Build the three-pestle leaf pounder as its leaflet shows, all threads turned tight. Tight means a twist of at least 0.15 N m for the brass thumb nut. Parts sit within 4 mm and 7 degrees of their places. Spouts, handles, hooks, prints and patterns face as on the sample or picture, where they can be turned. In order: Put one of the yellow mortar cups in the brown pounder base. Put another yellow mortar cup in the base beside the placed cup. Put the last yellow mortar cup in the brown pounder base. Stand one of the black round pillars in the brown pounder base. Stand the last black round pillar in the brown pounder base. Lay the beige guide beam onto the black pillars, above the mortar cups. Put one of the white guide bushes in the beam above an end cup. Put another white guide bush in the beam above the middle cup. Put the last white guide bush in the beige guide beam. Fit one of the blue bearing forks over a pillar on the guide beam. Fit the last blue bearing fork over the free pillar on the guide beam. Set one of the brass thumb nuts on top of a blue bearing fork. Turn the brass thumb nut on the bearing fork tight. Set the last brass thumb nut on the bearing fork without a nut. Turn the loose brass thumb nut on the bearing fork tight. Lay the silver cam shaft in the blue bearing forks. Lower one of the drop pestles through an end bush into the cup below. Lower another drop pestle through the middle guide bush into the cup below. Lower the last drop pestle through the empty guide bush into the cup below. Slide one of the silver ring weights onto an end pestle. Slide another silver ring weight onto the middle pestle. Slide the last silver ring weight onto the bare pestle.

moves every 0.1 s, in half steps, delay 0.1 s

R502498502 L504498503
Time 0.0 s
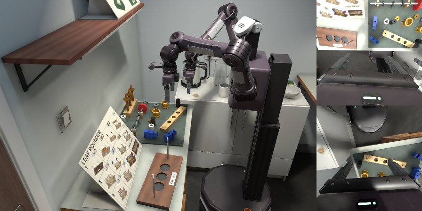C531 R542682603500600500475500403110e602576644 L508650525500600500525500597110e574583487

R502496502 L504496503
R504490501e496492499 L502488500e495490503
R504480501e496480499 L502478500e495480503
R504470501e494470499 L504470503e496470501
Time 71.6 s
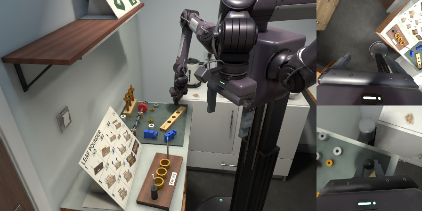C531 R520711620488589544597500525027e541575609 L537589380500600499456500590110e612523393

R439466417
R439468417
R441470415
R443470414
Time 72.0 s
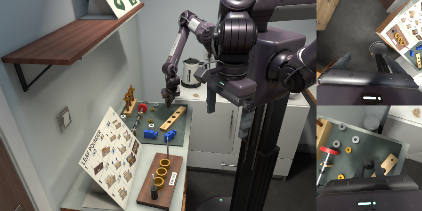C531 R506704601488589544597501525027e539578609 L537590379500600500456500590110e612523393

R445468414
R447468412
R448470410
R452472411
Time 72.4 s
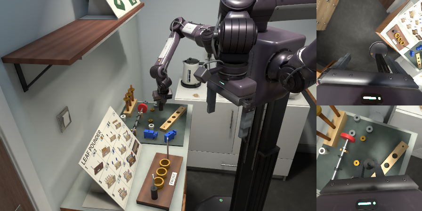C531 R493698582488589544597501525027e527586604 L537590380500600499456500590110e612523393

R462476426
R472482440e445516458
R479486447e444500454
R476482438500500500500e433484440
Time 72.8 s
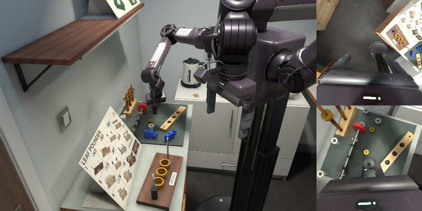C531 R485693566488589544597500525027e513592595 L537590379500600500456500590110e612523393

R468478421e420468418
R462472406e419462400
R465472398e430464392
R474474396e442462389
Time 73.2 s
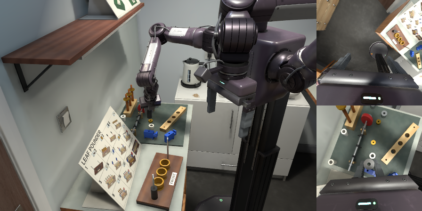C531 R477688548488589544597500525027e498586579 L537590380500600499456501590110e612523393

R482474395e453456385
R492474396e466456380
R502474393e478460382
R514476395e490460380
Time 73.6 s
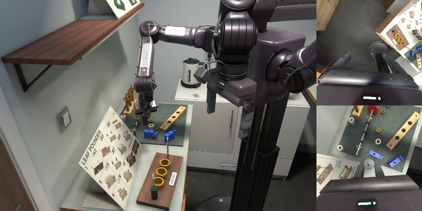C531 R473683525489589544597500525027e487577554 L537590379500600500456500590110e613523393

R528478397e503456377
R542478403e511464388
R557478411e517474403
R569480421e522478414
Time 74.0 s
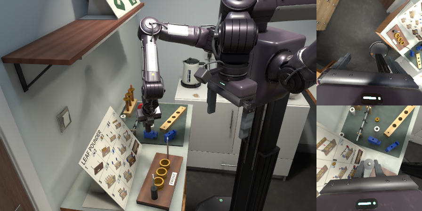C531 R480678502488589544597500525027e487568528 L537590379500600500456500590110e613523393

R576480434e524480427
R573482449e527480435
R567488465e523484451
R554492475e522484461
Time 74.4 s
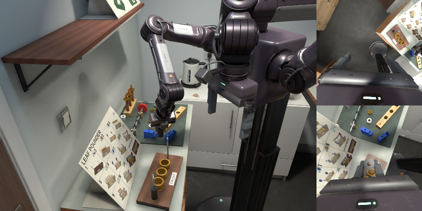C531 R496674488488589544597500525027e493563512 L538590379500600500456500590110e613523393

R538498485e521488465
R525502491
R517504496
R510506499
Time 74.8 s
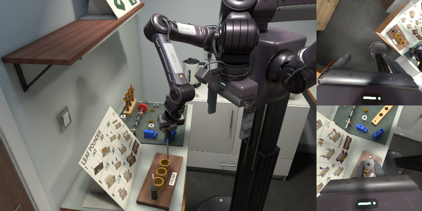C531 R504674484488589544597500525027e497560505 L537590379500600500456500590110e612523393

hold
hold
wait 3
R501498506
hold
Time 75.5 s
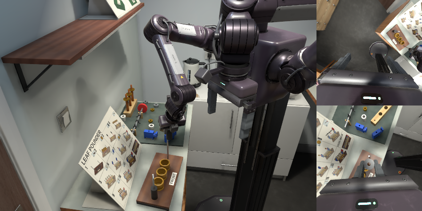C531 R504675484488589544597500525027e497561504 L537590379500600500456500590110e613523393

R499500506
hold
hold
hold
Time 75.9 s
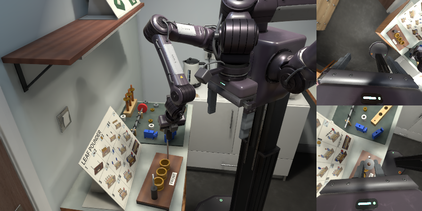C531 R504675484489589544597500525027e496561504 L537590379500600500456500590110e613523393

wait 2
R500500512
R499502522500500502500
R496508532497500504500
R493514535497500506500
